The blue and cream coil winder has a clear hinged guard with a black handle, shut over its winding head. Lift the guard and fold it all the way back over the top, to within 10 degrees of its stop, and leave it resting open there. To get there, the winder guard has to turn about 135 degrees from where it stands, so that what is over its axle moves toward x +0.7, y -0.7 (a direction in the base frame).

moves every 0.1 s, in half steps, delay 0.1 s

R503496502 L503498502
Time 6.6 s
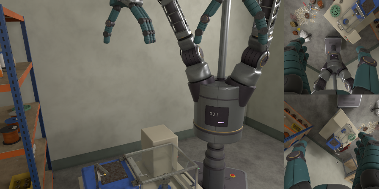C517 R481505521500600499592499461202t500381732i537616735m500616735r463616735e533437619 L582505468500600500408500539201t500620732i537383734m500383734r463383734e662436546

R503496502 L503504502499504502500
L501518503498510503500
L499534502496516507500
L496550502495522508500
L493562503493528512500
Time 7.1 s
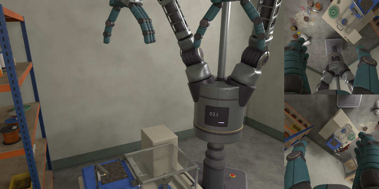C517 R481505521501600500592499461202t500381732i537616735m500616735r463616735e533437619 L580513468496600497413498550201t500620732i537383734m500383734r463383734e666435547

L491570504491532514500
L492572505491534514500
L492574505489534514500
L493576503487534513500
L492576505487534513500
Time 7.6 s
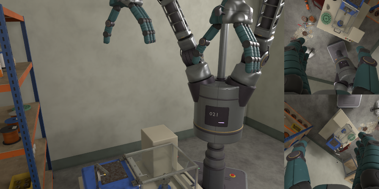C517 R481505521501600500592499461202t500381732i537616735m500616735r463616735e533437619 L576533468484598491434496575201t500620732i537383734m500383734r463383734e675434549

L492574505485532512500
L492574505484532514500
L494576506483532513500
L494574506483530513500
L494574506481530512500
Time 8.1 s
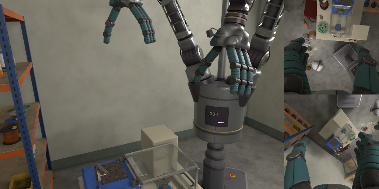C517 R481505521501600500592499461202t500381732i537616735m500616735r463616735e533437619 L573554469471595484460503592201t500620732i537383734m500383734r463383734e680434548

L495574504481530512500
L497576505478530512500
L497576505478528512500
L497574508478528512500
L497574508476528511500
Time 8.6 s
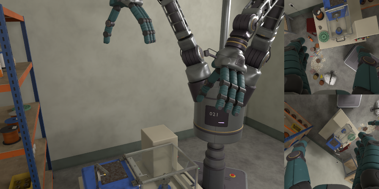C517 R481505521501600500592499461202t500381732i537616735m500616735r463616735e533437619 L570575470457587477487519597201t500620732i537383734m500383734r463383734e682436544

L497572508475526510500
L497572508475526510500
L496572510475524510500
L499572509475524510500
L500570512474524512500
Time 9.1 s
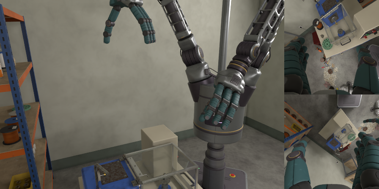C517 R481505521500600499592499461202t500381732i537616735m500616735r463616735e533437619 L567594471443576469508542590201t500619732i537383734m500383734r463383734e675440536

L500570512472522511500
L500570512472522511500
L500568512473522509500e425556436
L503568511473520509500e423568430
L499566513470520510500e428582424
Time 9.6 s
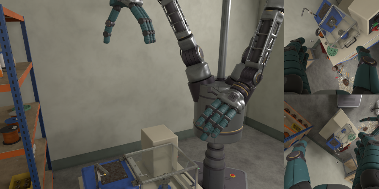C517 R481505521500600499592500461202t500381732i537616735m500616735r463616735e533437619 L566612474429561465520565573201t500619732i537383735m500383735r463383735e657453521

L500566514469518511500e435596419
L500564514469518511500e440608419
L501562513471518512500e446616421
L500562514471518512500
L501562517471518512500
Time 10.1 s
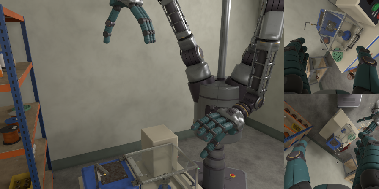C517 R481505521500600499592500461202t500381732i537616735m500616735r463616735e533437619 L564629477417543464523585547201t500619732i537383735m500383735r463383735e642481501

L502560515469518511500
L504558517469518511500
L503558518471518512500
L501552517473516513500
L502544515476514511500e486606477
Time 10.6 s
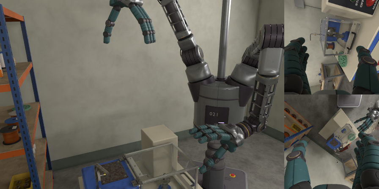C517 R481505521500600499592499461202t500381732i537616735m500616735r463616735e533437619 L564644482408523469519597516201t500619732i537383735m500383735r463383735e637514488

L504532512481510507500e486578489
L503522511488506504500
L501512506493502503500
L501504503497502501500
hold
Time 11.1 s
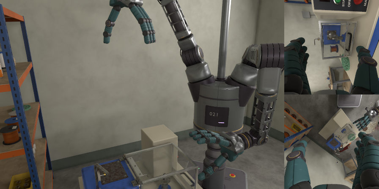C517 R481505521500600499592499461202t500381732i537616735m500616735r463616735e533437619 L564650484405515472515599504201t500619732i537383735m500383735r463383735e635528486

L502498501500500500500
hold
hold
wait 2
L503496502
L503494502
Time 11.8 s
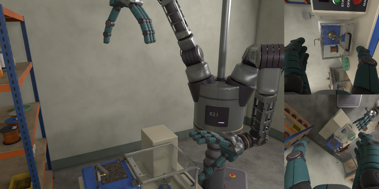C517 R481505521500600500592499461202t500381732i537616735m500616735r463616735e533437619 L564650484405515472515599504201t500619732i537383735m500383735r463383735e635528486

L503494502
hold
hold
L470508491
L439518480500502500500
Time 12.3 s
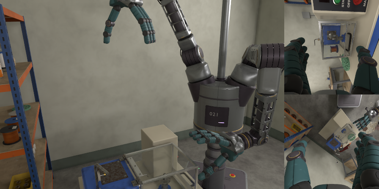C517 R481505521500600500592499461202t500381732i537616735m500616735r463616735e533437619 L562650484405515472515599504201t500619732i537383735m500383735r463383735e634528486

L427516477
L437508479e468500513
R505496503 L454502487e471496512
L469496492
L490486496
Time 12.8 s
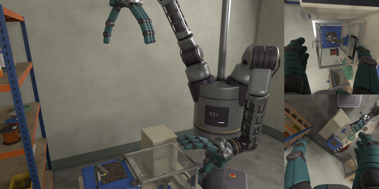C517 R481505521500600500592500461202t500381732i537616735m500616735r463616735e533436619 L547653479405515474514599504201t500619732i537383735m500383735r463383735e628529488

L506474502
L517458506
L522442509500502500500
L529424511t500497501e516428508
L530408512500504500500e519410514
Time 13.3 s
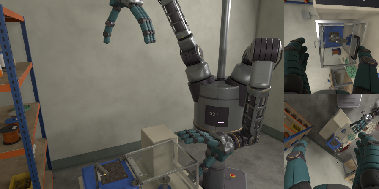C517 R481505521501600500592499461202t500381732i537616735m500616735r463616735e533436619 L551642480405516474515599504201t500622731i537383735m500383735r463383735e630517489

L530394512499504497500t500496502e522390526
L524386510500504496500t500496502e527374536
L516380508502504494500t500495502e533364549
L507378504502504494500e537360561
R503496502 L497378501503504492500t500495502e539360574
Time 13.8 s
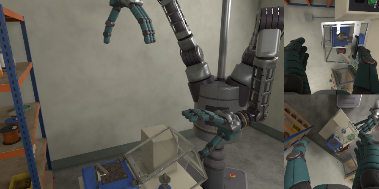C517 R481505521501600500592499461202t500381732i537616735m500616735r463616735e533437619 L556614482405522476522598505201t500621731i537383735m500383735r463383735e638483501

L489378498503504492500t500495502e543364586
L480378494501504491500e548374592
L472382492502504489500e553386595
L464384489502502489500e555402593
L461388487501502491500e553420588
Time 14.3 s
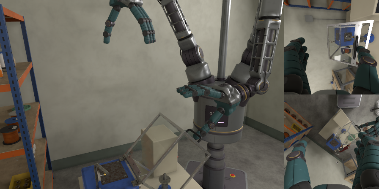C517 R481505521501600500592499461202t500381732i537616735m500616735r463616735e533437619 L548582480408533480533594507201t500620732i537383735m500383735r463383735e651450526

L455390486503502492500e546440577
L448394481502502494500
L442398480500502493500
L438404478500502496500
L433406475499502497500
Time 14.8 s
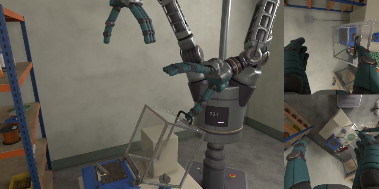C517 R481505521500600500592499461202t500381732i537616735m500616735r463616735e533437619 L534558475410540482539592508201t500619732i537383735m500383735r463383735e662437543

L429412474
L424418474499502502500e472502506
L421424471
L416430468498502503500
L410436467
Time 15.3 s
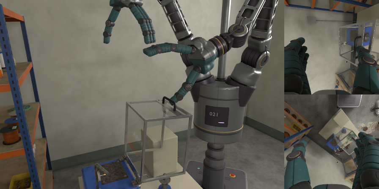C517 R481505521500600499592500461202t500381732i537616735m500616735r463616735e533437619 L513538467411542485542591507201t500619732i537383735m500383735r463383735e657437545

L408446466
L404454465498502506500
L402462464
L400468463e411542480
L404476465497500505500t500499500
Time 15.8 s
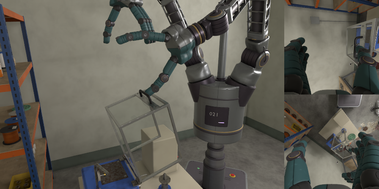C517 R481505521500600499592500461202t500381732i537616735m500616735r463616735e533437619 L487527457410543487542591507201t500617733i537383735m500383735r463383735e638445541

L409484468497500505500
L420492469t500502499
L430498472498498506500t500503499
L444500476
L452504482498500506500
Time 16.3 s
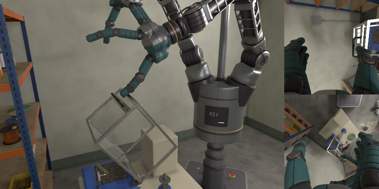C517 R481505521500600499592500461202t500381732i537616735m500616735r463616735e533437619 L465526449410542488542591506201t500617733i537383735m500383735r463383735e619457537

L464506486t500503499
L471508489
L480508490
L485508493t500504499
L490508494t500504498
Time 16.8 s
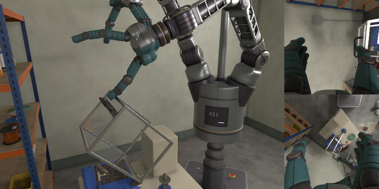C517 R481505521500600499592500461202t500381732i537616735m500616735r463616735e533437619 L456526446410541489541591505201t500619732i537383735m500383735r463383735e611464534

L493506496
L499502497499500502500
hold
hold
hold
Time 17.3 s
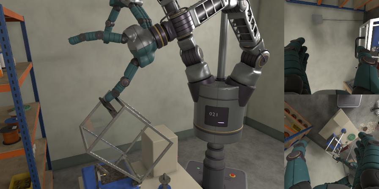C517 R481505521500600500592499461202t500381732i537616735m500616735r463616735e533437619 L454527445409540488540591505201t500620732i537383735m500383735r463383735e610466534

L511486502
L520470506
L536448511t500501500
L551436516t500499501
L570432520
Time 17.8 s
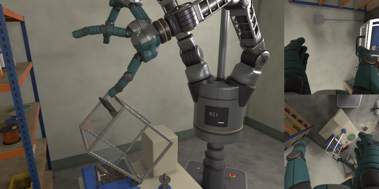C517 R481505521501600500592499461202t500381732i537616735m500616735r463616735e533437619 L462517447409540488539592505201t500621732i537383735m500383735r463383735e616459537

L585436523
L594440524
L595450522
L588460522
L574468518
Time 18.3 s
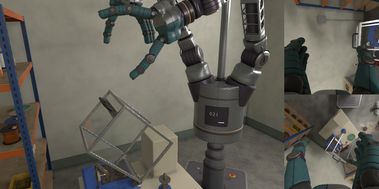C517 R481505521501600500592499461202t500381732i537616735m500616735r463616735e533437619 L485505453409539487539592505201t500620732i537383735m500383735r463383735e636443545

L554478513
L534486510
L517494506
hold
hold
